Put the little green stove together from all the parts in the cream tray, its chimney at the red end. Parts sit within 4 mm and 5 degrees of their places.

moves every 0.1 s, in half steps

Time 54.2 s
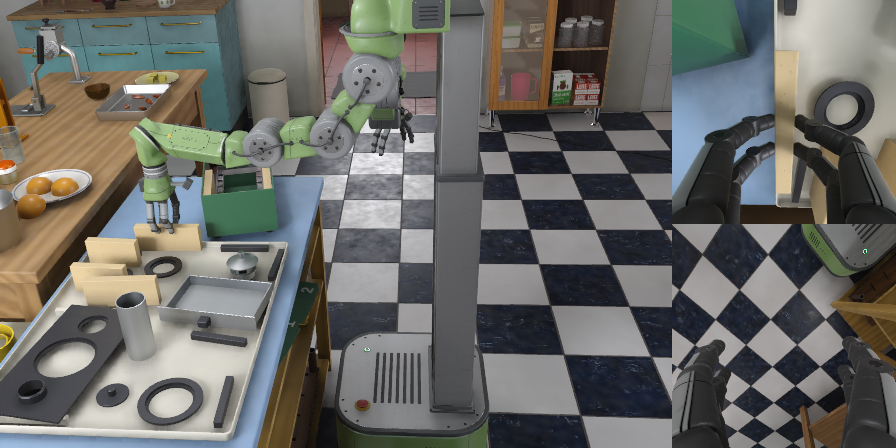C529 R538743823500600499424500435126t518426647i518574647m482574647r482426647e528685747 L378723659500600500490500401017t518517646i518484646m482484646r482517646e453660641

Lm500526487
Lt500483492i500525488
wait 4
L502494499
hold
hold
hold
L502482499
L502466499
Re500498500 L500438498e498486501
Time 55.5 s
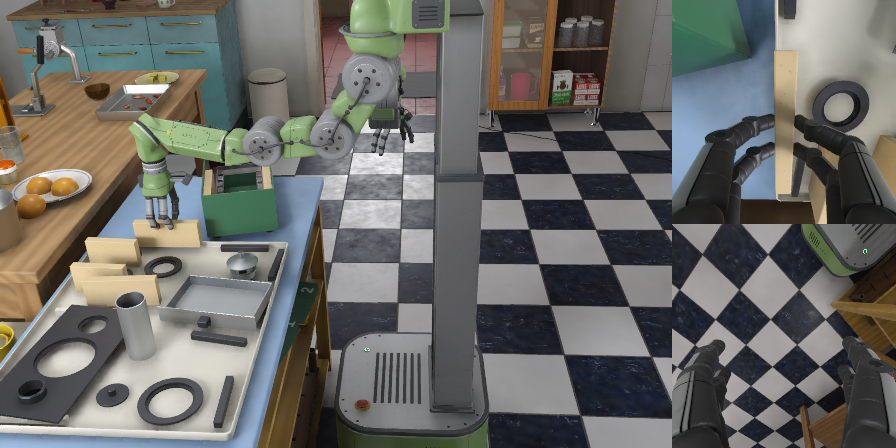C529 R538743823500600500424500435126t518426647i518574647m482574647r482426647e528685747 L378719659500600500490500401015t518516645i518484645m482485646r482516646e453659641

L502412499
L500386498
L502376499
L502372499
L501378502500502500500
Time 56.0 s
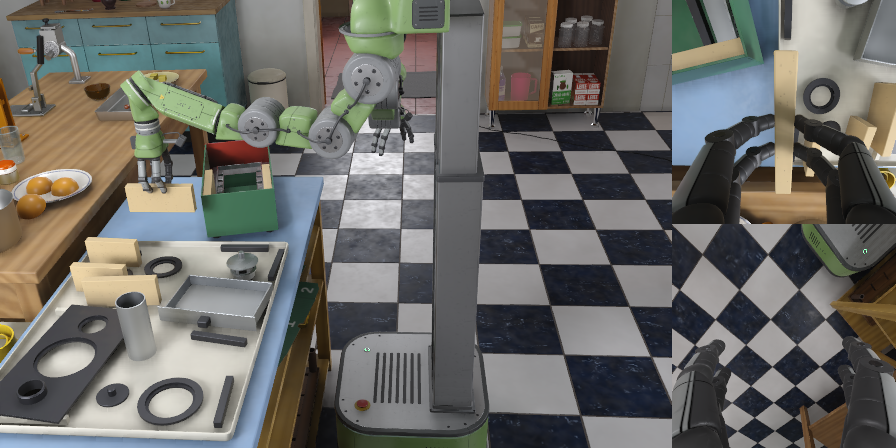C529 R538743823500600499424500435126t518426647i518574647m482574647r482426647e528685747 L378690659499600500490500401015t518516645i518484645m482485646r482516646e452647641

L504400517498510500500
L509428541496520499500
L514462571492534500500
L521482597491546502500
L529494613491556504500
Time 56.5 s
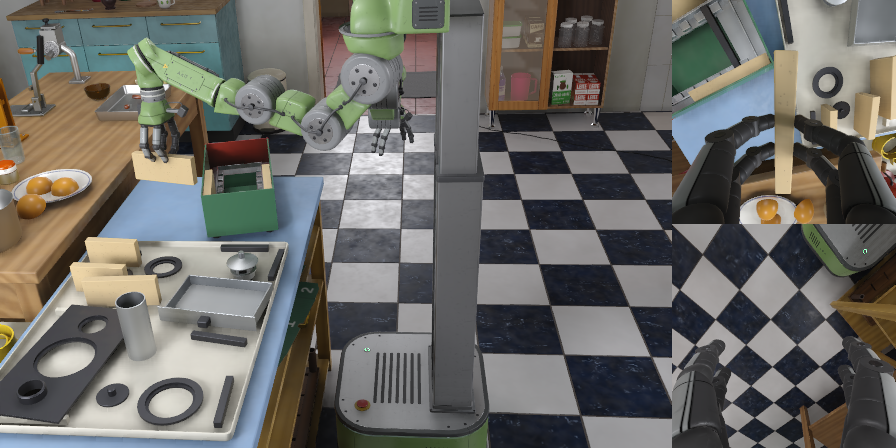C529 R538743823500600500424500435126t518426647i518574647m482574647r482426647e528685747 L381678676498600495463494407015t518516645i518484645m482485646r482516646e451636650

L535494617490558506500
L541496616490558508500
L547496616490556508500
L552496613492556508500
L556498612494558509500
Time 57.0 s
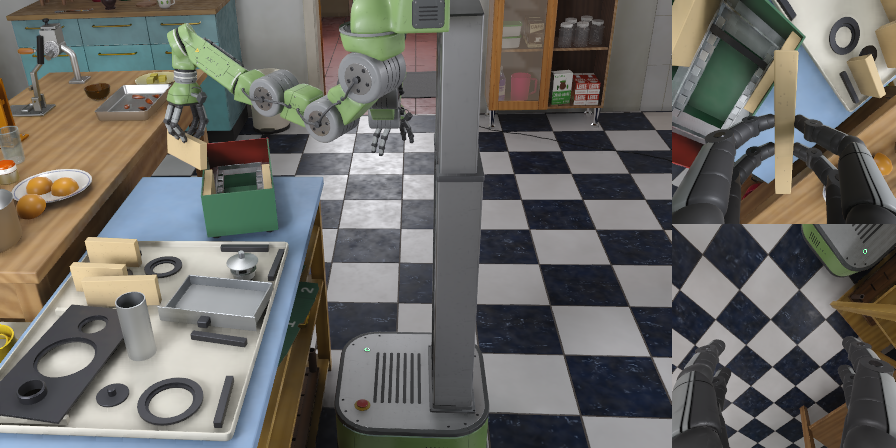C529 R538743823500600499424500435126t518426647i518574647m482574647r482426647e528685747 L390678704488599489426484435015t518516645i518484645m482485645r482516646e458639667

L563498609495558511500
L568498606495558511500
L570498596495554511500
L565504585498548510500
L552528561498536508500
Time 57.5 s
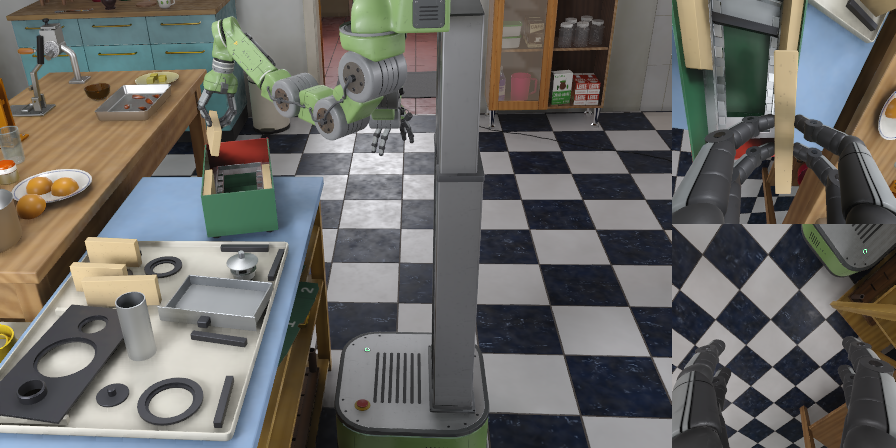C529 R538743823500600499424500435126t518426647i518574647m482574647r482426647e528685747 L407679732474596495405473482015t518516645i518484645m482485645r482516646e469645679

L535554537501522506500
L517576516501510502500
L506584501
L501574496
L501554496
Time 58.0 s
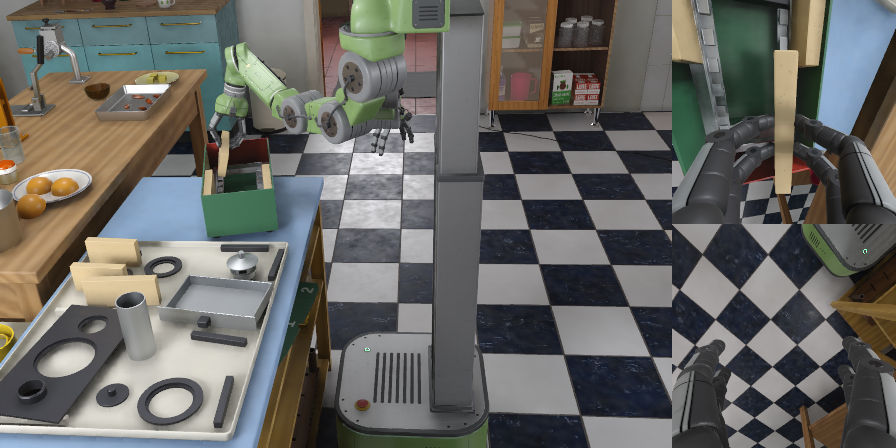C529 R538743823500600500424500435126t518426647i518574647m482574647r482426647e528685747 L410699736472596496405472488015t518516645i518484645m482485645r482516646e474656679

L502528499
L505512497
hold
hold
hold
hold
